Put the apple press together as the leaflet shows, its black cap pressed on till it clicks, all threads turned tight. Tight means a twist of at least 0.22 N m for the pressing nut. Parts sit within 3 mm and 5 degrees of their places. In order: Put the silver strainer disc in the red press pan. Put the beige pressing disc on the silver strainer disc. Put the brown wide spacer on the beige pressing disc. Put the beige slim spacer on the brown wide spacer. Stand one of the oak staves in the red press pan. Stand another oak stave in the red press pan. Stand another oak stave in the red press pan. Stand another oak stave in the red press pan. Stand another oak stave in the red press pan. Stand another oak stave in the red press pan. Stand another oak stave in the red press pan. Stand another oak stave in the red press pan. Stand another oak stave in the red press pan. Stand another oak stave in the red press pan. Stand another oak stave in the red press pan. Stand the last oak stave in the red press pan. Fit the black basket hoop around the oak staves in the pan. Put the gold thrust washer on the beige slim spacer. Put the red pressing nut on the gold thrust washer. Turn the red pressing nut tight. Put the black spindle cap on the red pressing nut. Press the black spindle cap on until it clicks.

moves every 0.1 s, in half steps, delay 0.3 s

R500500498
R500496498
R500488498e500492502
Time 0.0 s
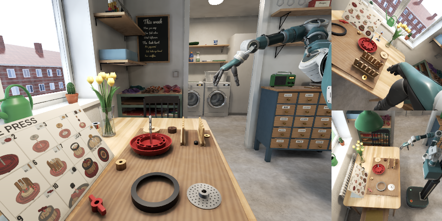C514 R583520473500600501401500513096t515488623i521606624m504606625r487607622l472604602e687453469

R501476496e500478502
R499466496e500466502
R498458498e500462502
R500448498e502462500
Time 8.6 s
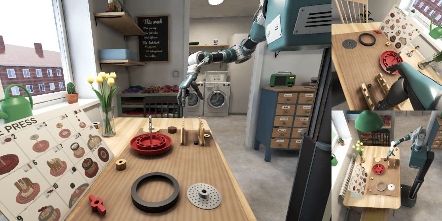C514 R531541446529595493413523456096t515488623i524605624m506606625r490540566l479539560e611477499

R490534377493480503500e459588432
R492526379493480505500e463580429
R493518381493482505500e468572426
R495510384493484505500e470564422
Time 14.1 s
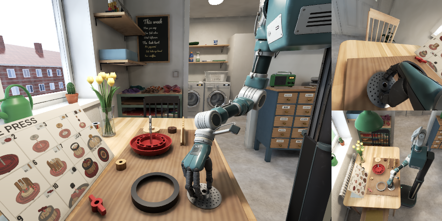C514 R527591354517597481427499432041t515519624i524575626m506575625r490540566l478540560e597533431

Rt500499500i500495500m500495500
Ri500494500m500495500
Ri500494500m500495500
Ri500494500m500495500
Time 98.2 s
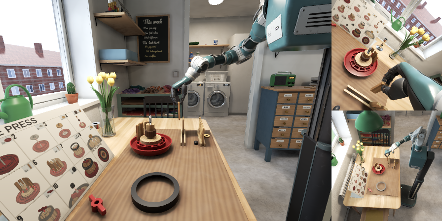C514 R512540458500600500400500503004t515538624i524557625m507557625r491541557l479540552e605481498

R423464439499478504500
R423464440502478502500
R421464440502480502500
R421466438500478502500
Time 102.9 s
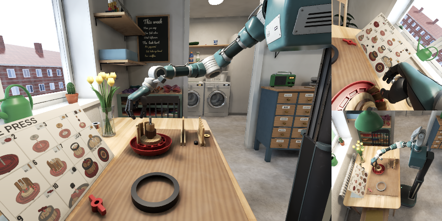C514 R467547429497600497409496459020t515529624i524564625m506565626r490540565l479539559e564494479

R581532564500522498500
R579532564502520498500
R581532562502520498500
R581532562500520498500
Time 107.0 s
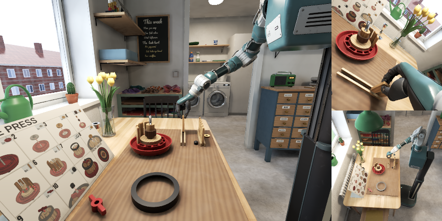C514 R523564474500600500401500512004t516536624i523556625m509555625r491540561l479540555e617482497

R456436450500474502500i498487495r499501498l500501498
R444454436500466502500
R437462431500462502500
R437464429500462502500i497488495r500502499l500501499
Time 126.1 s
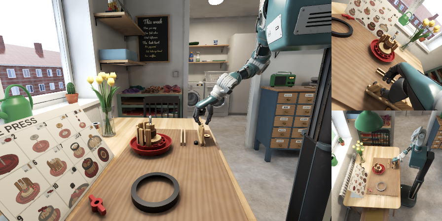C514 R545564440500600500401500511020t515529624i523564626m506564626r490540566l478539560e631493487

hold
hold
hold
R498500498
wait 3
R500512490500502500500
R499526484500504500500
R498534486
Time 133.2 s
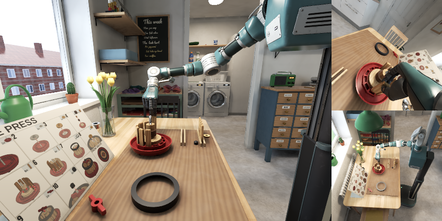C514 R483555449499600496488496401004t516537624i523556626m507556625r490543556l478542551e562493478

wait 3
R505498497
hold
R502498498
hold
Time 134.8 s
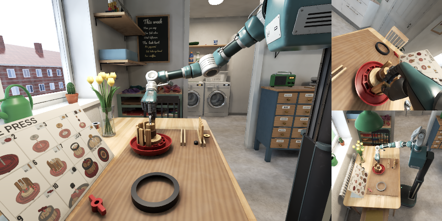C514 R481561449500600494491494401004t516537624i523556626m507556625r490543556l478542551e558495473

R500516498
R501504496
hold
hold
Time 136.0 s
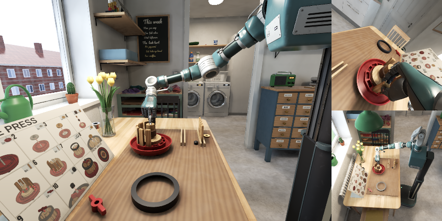C514 R481567449500600494491494401008t515534624i523558626m507558625r490543556l478542551e557497471

Rt500497500r500498506l501498505
Ri501501500r500499504l501499503
R502492498t500499500i501501499m500502500r500497504l501499506
R503468496r500499505e504486515
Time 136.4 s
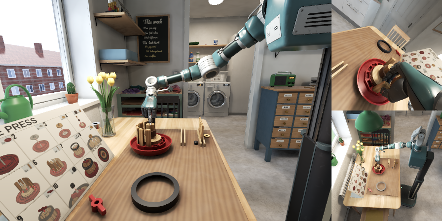C514 R481567449500600494491494401018t515530624i522563626m507562625r490542557l478541552e557497471

R507444497500502500500l500499504e513480529
R516444499500508500500l500500502
R531460499500518500500r500500502
R541478497500528498500r500500501
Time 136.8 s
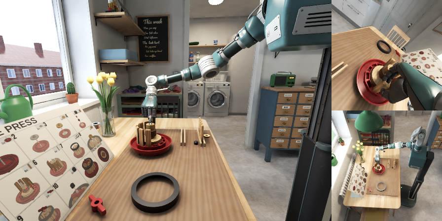C514 R481563449500600494491494401020t515529624i523564625m507564625r490540563l479540558e558495474

R547492496500534498500
R553500497500538498500
R556504495500540498500
R556504495502540498500
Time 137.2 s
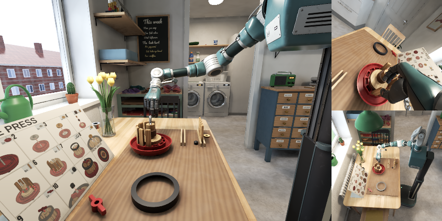C514 R487556449500600494478494403020t515529624i524564625m507565625r490540566l478539559e568494481

R555504497502538498500
R555504497500538500500
R556506495500538500500
R556506495500538498500e563472523
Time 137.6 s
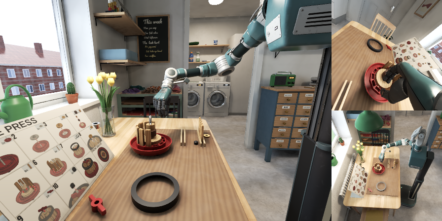C514 R499556449499600496448496415020t515529624i524564625m507565625r490540566l478540559e589494490

R556506495500538498500
R555504497500540498500
R556506495500540498500
R556506495500538498500
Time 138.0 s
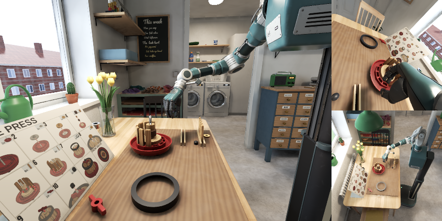C514 R510557448498600497429497430020t515529624i524564625m507565625r490540566l478540559e600490494

R556504495500538498500
R555504497502540498500
R555506497502540498500
R556506495500538498500
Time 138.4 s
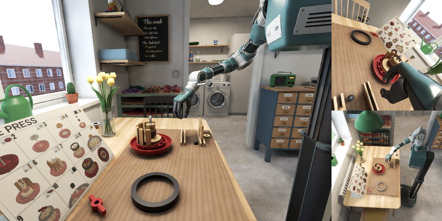C514 R521558448499600498412498453020t515529624i524564625m507565625r490540566l478540559e612486496

R555506497500538498500
R555504497502540498500
R551506496502538498500
R539516496502530498500
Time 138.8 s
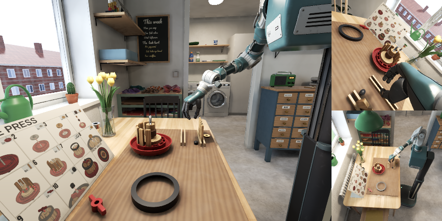C514 R535560448499600499401499483020t515529624i524564625m507565625r490540566l478540559e627485493

R525524498502520498500
R512518498500510498500
R504508499
R500502498
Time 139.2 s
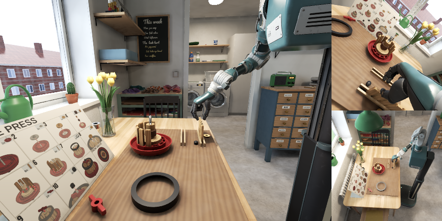C514 R544562447500600500400500508020t515529624i524564625m507565625r490540566l478540559e634487489

hold
hold
hold
hold
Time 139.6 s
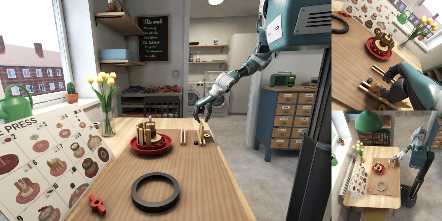C514 R546564448500600500401500511020t515529624i524564625m507565625r490540566l478540559e634488489

hold
hold
R498500498
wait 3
R500514490500502500500
R498528486500504500500
R500536488
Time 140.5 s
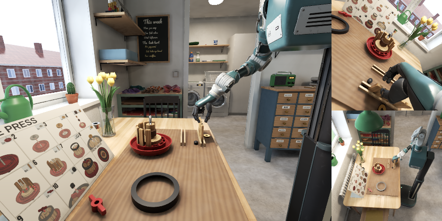C514 R545564448500600500401501511020t515529624i524564625m507565625r490540566l478540559e634488489

R501536494
R500522498
hold
R500500498
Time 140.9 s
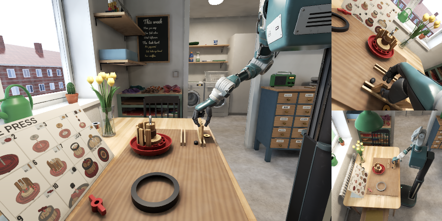C514 R545570446501600500401501512020t515529624i524564625m507565625r490540566l478540559e635493486

Rt500502500i500499500m499497500
Rt500504500i500496500m499495500
Rt500504500m500495500
Rt500504500i500496500m500495500
Rt500504500i500496500m500495500
Rt500504500i500496500m500495500
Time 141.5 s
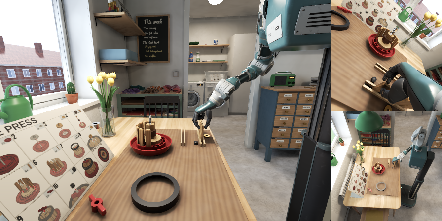C514 R545572446501600500401501512015t515531624i524562625m506561625r490540566l478540559e635495484

Rt500504500i500496500m500495500
Rt500499500i500496500m500500499
Rt500506498i500498499m500497498
Rt501517494i499494498m499492496r500501498l501500498
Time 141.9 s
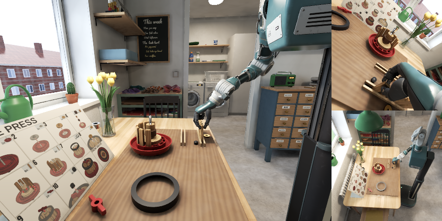C514 R545572446501600500401501512008t515534625i524558625m506557626r490540566l478540559e635495484

Rt503527489i498491496m499488494r500500497
Rt503529488i497488495m499486493l501500497
R500494498r500500497
R500474498t503527488i497487495r500500497l500500498
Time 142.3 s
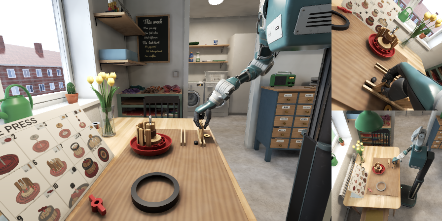C514 R545572446501600500401501512006t515536624i524556625m506556625r490540565l479540558e635495484

R500452498r500500497l500500498
R498440498r500500497l500500498
R490440496500496500500
R469458493502482502500t502526488i498487494r500501497l500501498
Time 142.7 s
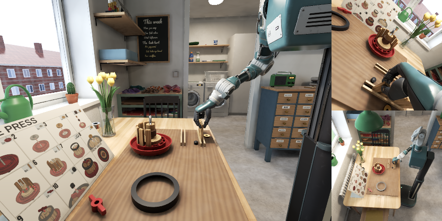C514 R545568446500600500401500512004t516537624i523557625m507556625r490540561l479540556e635492486

R449480489502470502500
R439492490500466502500
R437494489498466502500r499501499l500501498
R437494489498464502500
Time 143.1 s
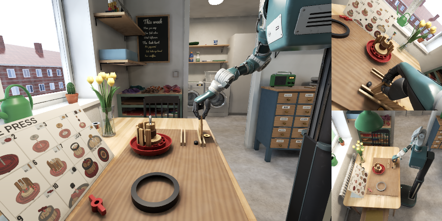C514 R541558445500600501400500504004t516537624i523557625m507556625r490540558l479540553e630489490

R439496490500464502500
R438496494500464502500r500501499
R440494496500464502500
R440492498500466502500
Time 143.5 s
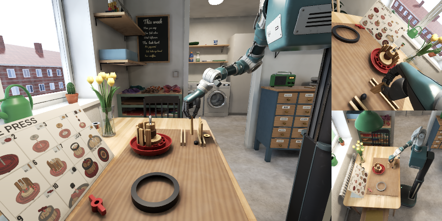C514 R529557444499600499402499481004t516537624i523557625m507556625r490541557l478541552e621491492

R439494500500466502500
R439494500500464502500
R439494502499464504500
R439494504499464504500
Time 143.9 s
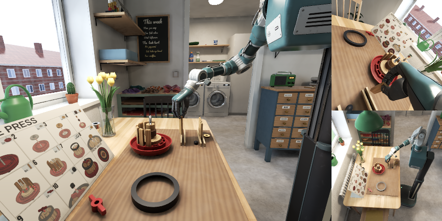C514 R513556443499600499411498453004t516537624i523557625m507556625r490542556l478541551e604492493

R440494506500464502500
R442492505500466502500
R449494504500470502500
R469496501500482502500
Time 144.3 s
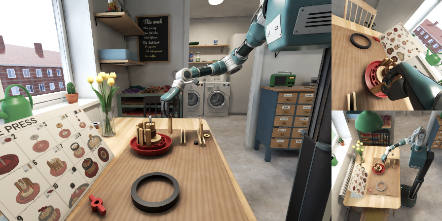C514 R501556444498600498425497434004t516537624i523557625m507556625r490542556l478541551e594493491

hold
R502498498
R502498498t501526489r500501499
hold
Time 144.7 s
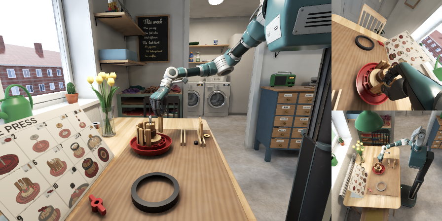C514 R491555445498600496440495420004t516537624i523557625m507556625r490542556l478541551e582494487

hold
hold
R500498498
hold
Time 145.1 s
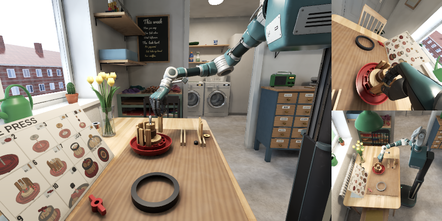C514 R491555446497600496440495420004t516537624i523556625m507556625r490543556l478542551e582494487

hold
R492514497502496502500
R485528495503494505500
R488532496
R496530497
R502534498t500526488i499488495
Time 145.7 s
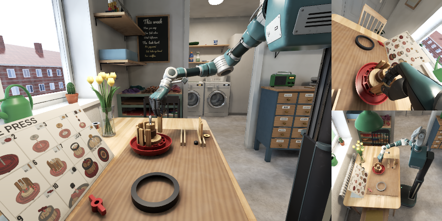C514 R489557446496600497441495419004t516537624i523556625m507555625r490543556l478541551e580496486

R502536498
R502522498
R501506496i497489496m498485493
hold
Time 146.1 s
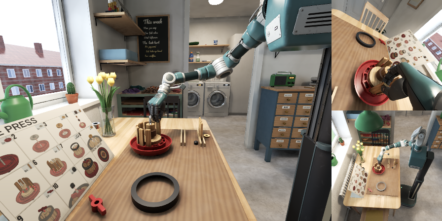C514 R488564446496600497442495419004t516537624i524556625m507556625r490543556l478541551e579499483

hold
Rt501520492i499492496m498488494
Rt500507498i500497499m499496498
Rt500499500i500501500m500501500
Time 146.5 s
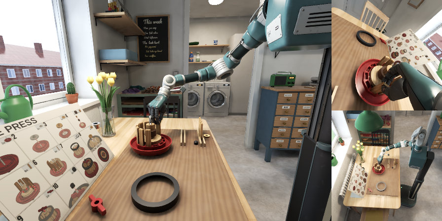C514 R488565445495600497442495419004t515537624i523556625m507556626r490543556l478541551e579499483

Rt500499500i500501500m501501500
Rt500499500i500502500m501502500
Rt500498500i500502500m500502500
Rt500495500i500505500m500506499r500499501l500499501
